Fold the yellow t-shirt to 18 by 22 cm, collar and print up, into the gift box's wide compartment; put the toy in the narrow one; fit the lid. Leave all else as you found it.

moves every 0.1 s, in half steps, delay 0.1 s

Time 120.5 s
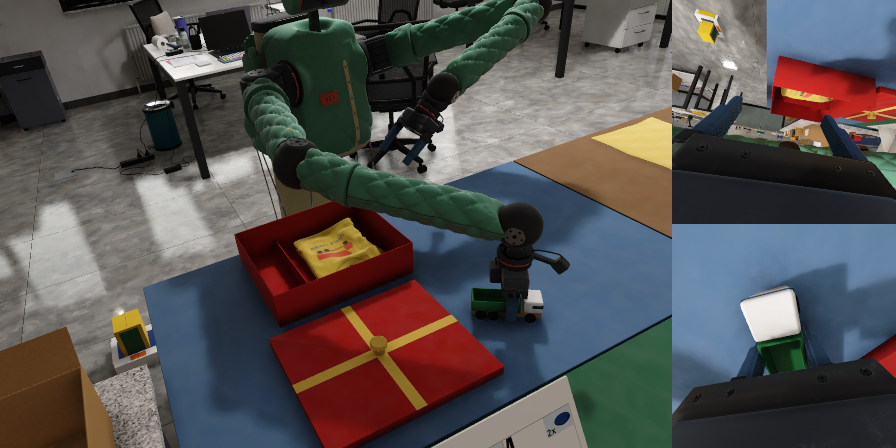C533 R572690449500600500480500402046e463620515 L523646561433567468542500409110e642577670

hold
hold
R499490502
R498486504
R500480504
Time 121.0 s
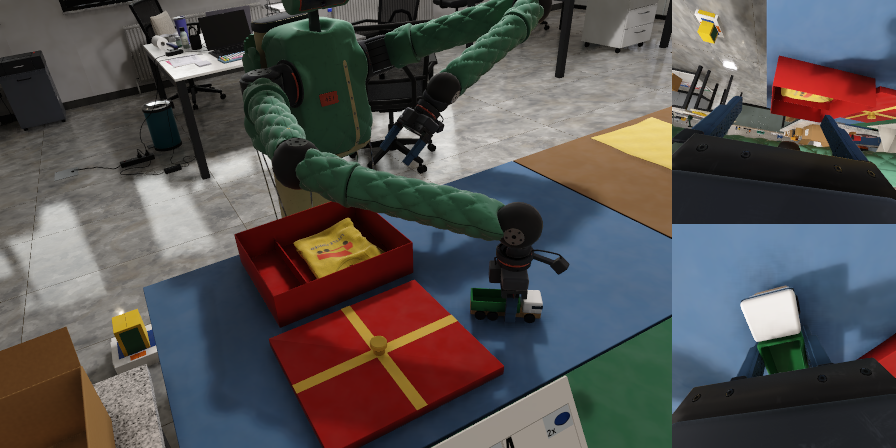C533 R571689449500600500480500402046e462620515 L523646561433567468542500409110e642577670

R500476504
R498474504
R498474504
R498474504
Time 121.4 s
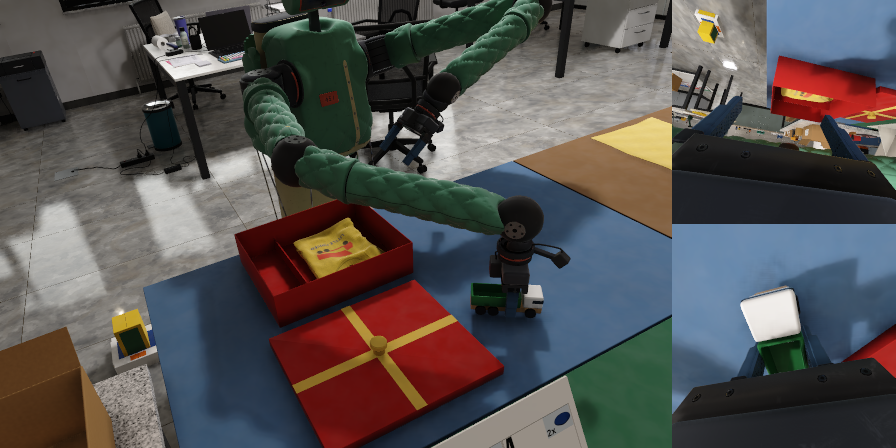C533 R571686449500600500480500402046e462618515 L523645561433567468542500409110e642577670

R498474504
R498474504
R498476504
R498478504
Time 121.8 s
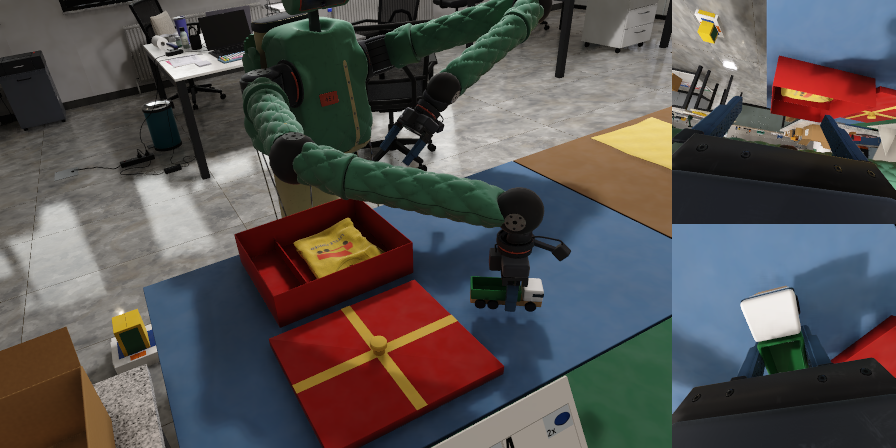C533 R571681449500600500480500402046e461616515 L523646561433567468542500409110e642577670

R498482504
hold
hold
hold
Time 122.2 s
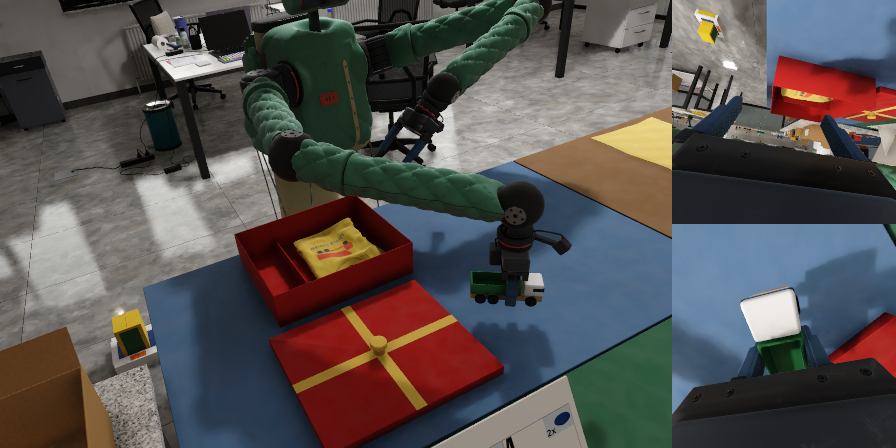C533 R571678449500600500480500402046e461614515 L523645561433567468542500409110e642577670

R495486502500502500500
R490476502500504500500
R486470502500506500500
R485470503
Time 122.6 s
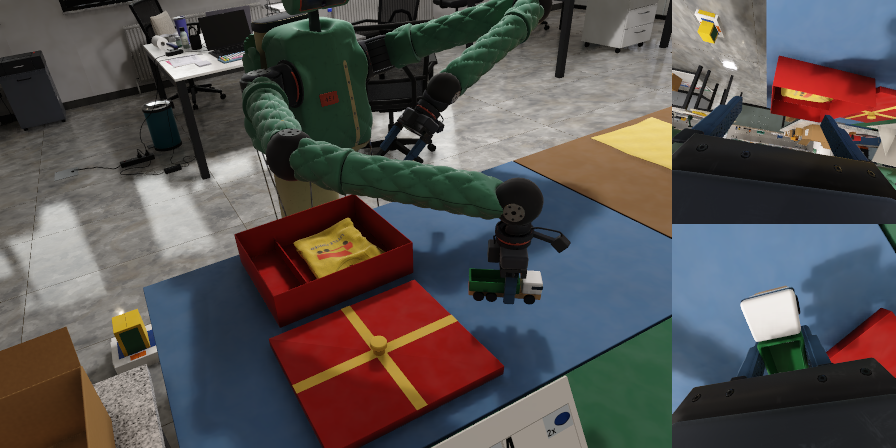C533 R569676449500600500478500402046e460613514 L523646561433567468542500409110e642577670

R483470502500504500500
R480468503500506500500e503488504
R476468503500506500500e499490502
R471466503500506500500
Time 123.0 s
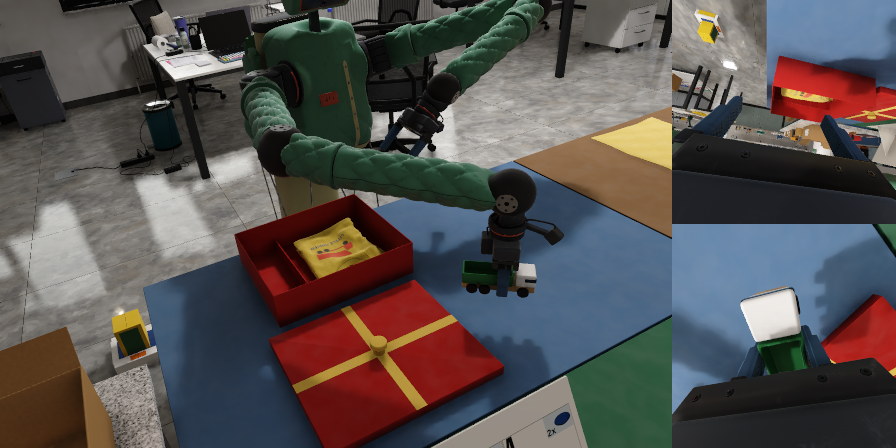C533 R566671449500600500474500403046e456610514 L523646561433567468542500409110e642578670

R469468504500506500500
R467470503500506500500
R464474504500508500500
R463478506500508500500
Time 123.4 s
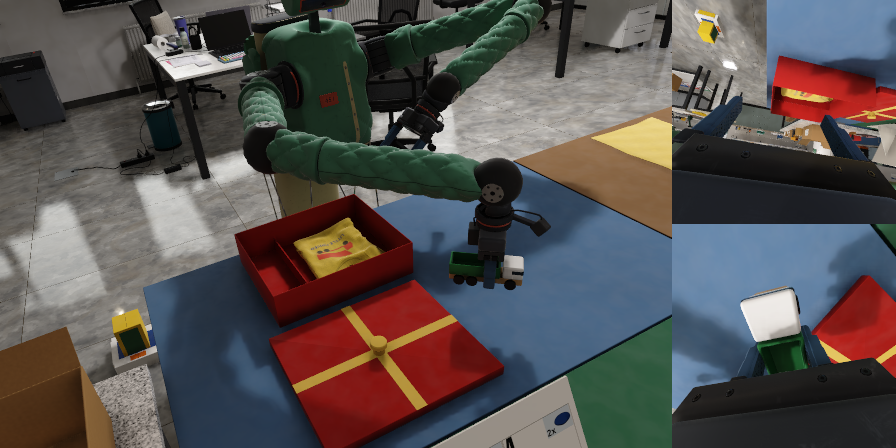C533 R559665449500600500470500405046e448607512 L523645561433567468542499409110e642578670

R457480505500508500500
R452484507500510500500
R444484507500512500500
R436486507500514500500
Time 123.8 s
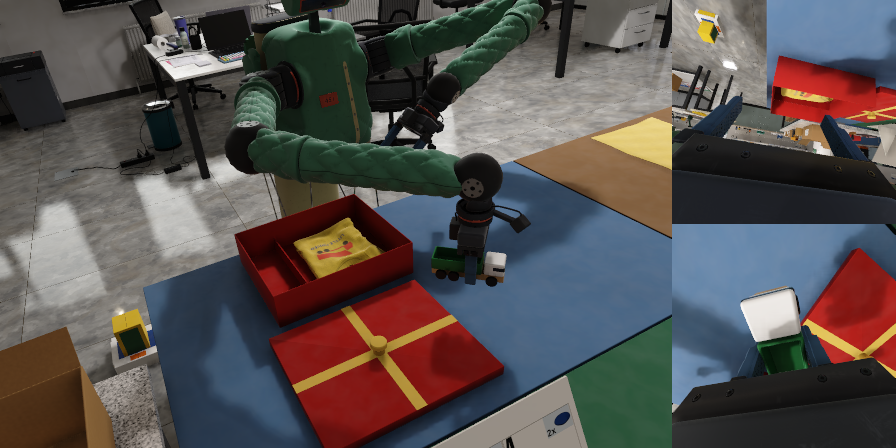C533 R550662450500600499463499407046e439606511 L523646561433567468542500409110e642578670

R428486508502514501500
R421488509502516501500
R416488511500516500500
R411490511500516500500
